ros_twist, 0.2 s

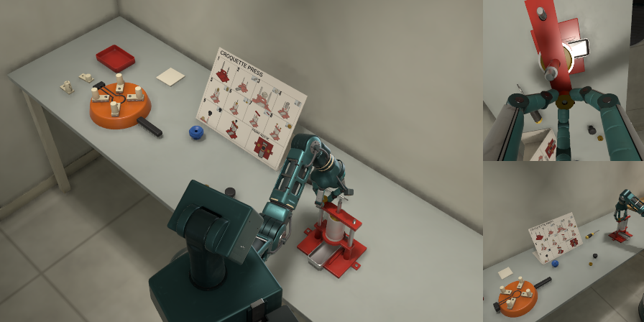R 349 -528 207, 1 0 -100, 44 90 1, 21, tips 0 -17 151, 17 10 152, -16 10 151. Base. Camera -475 205 1537, 60 -33 -73, -49 -87 -1

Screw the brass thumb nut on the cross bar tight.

twist: {linear: {x: 0.001, y: 0.000, z: -0.002}, angular: {x: -0.04, y: 0.01, z: -1.52}}
gripper: {position: 0.006}
thumb: {thumb_x: 0.000, thumb_y: 0.007, thumb_z: -0.006}
index: {index_x: -0.010, index_y: -0.005, index_z: -0.010}
middle: {middle_x: 0.006, middle_y: -0.006, middle_z: -0.010}
cmd_vel: {linear: {x: 0.000, y: 0.000}, angular: {z: 0.00}}
